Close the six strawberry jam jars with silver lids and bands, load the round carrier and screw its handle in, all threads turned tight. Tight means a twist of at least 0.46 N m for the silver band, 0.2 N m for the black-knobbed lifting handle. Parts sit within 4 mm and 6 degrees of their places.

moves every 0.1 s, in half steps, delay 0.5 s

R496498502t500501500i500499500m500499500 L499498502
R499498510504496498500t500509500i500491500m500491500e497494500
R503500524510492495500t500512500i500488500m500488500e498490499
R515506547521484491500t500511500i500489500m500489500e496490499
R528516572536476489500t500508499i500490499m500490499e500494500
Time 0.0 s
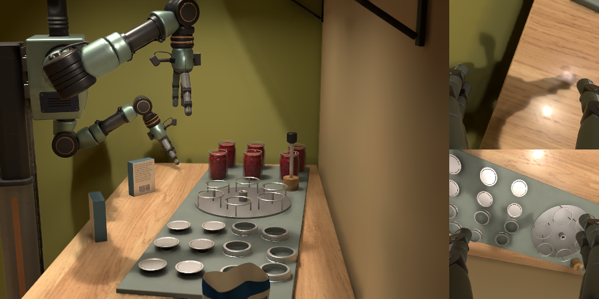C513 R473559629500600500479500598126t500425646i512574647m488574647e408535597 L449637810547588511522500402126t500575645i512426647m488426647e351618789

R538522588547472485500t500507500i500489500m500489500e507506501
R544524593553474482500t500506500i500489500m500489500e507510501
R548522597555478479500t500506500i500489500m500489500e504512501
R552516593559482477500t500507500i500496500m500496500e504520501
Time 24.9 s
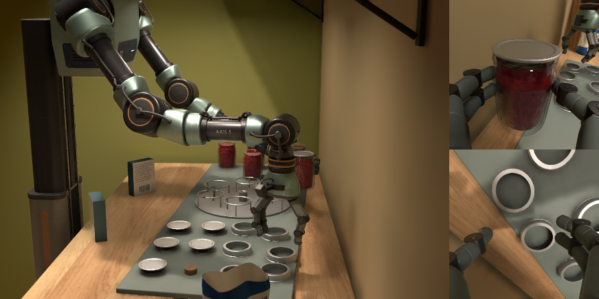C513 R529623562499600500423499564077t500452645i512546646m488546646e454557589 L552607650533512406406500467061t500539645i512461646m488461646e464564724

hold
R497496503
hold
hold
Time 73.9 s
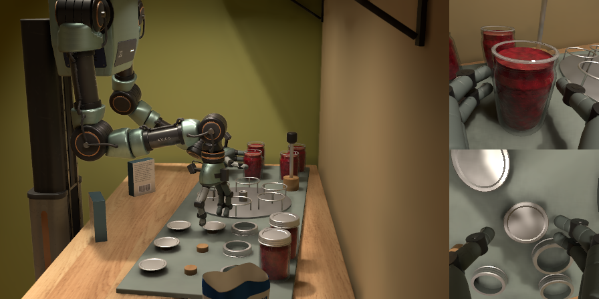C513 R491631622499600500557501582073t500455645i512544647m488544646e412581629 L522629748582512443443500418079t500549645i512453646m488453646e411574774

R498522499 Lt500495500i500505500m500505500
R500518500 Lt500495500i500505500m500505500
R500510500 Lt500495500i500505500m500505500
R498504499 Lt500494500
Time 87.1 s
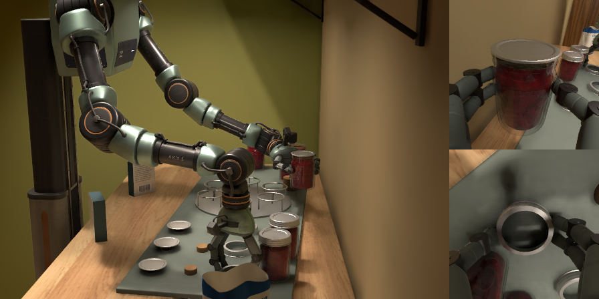C513 R505637551500600500422500563064t500460645i512541646m488540647e431563579 L552607650534512407406500466061t500539645i512461646m488460646e464564724

R495460512
R492438530498502499500
R494422553500504497500
R501418575501506496500
R511420591501506496500
R529432601500502497500
R545442604500496497500
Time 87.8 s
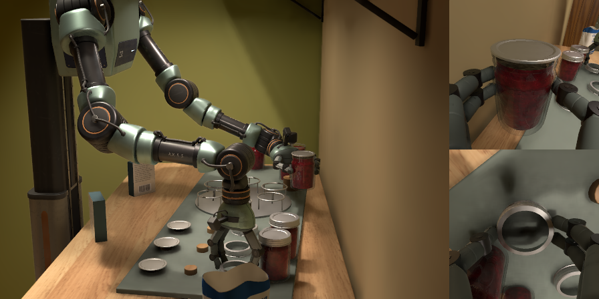C513 R505632552500600500422501562063t500460645i512541647m488540647e427563578 L553607650534512407406500466061t500539645i512461646m488460646e464564724

R556450601500492497500
R561452598500488497500
R563456599500484497500
R564458600500482497500
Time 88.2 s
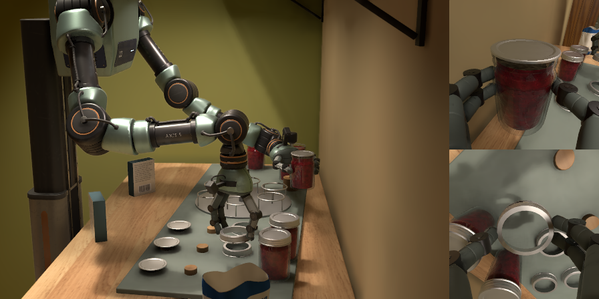C513 R506615569504600499424503565063t500460645i512541647m488540647e427566581 L552607650534512407406500466061t500539645i512461646m488460646e464564724

R564458597498480499500
R561458598497478500500
R563456602497476500500
R562456603499476502500
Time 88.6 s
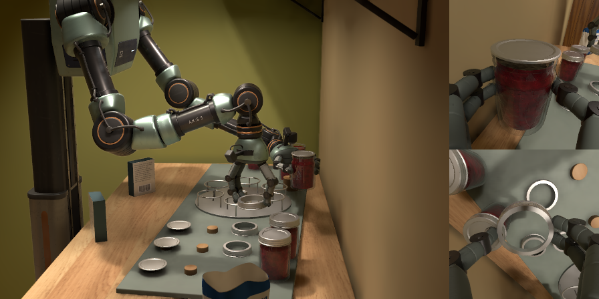C513 R517606588506600499421505561063t500460645i512541647m488540647e437570595 L553607650534512407406500466061t500539645i512461646m488460646e464564724

R557456602499476502500
R553456604499476502500
R546462597499476504500
R539468592499476504500
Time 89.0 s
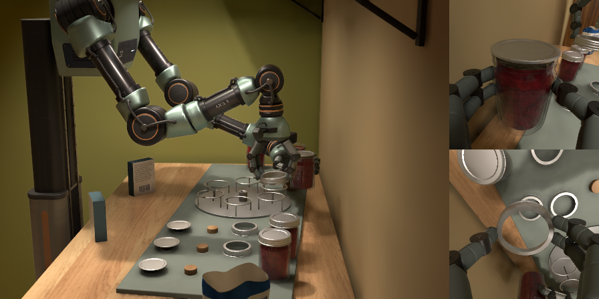C513 R532597609507600499413506548063t500460645i512541647m488540647e453567616 L552607650534512407406500466061t500539645i512461646m488460646e464564724

R531482574500478503500
R522494554500482503500
R511504533500486503500
R504510514502492501500
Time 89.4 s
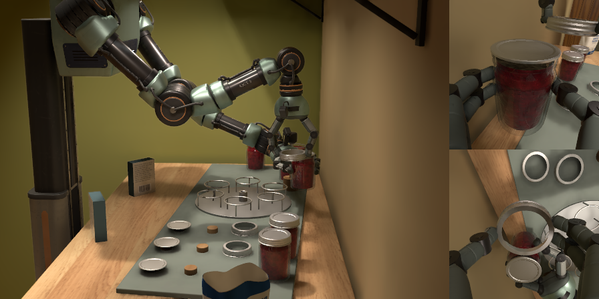C513 R546587634504600499404504529063t500460645i512541647m488540647e469553637 L553607650534512407406500466061t500539645i512461646m488460646e464564724

R499508504
hold
hold
hold
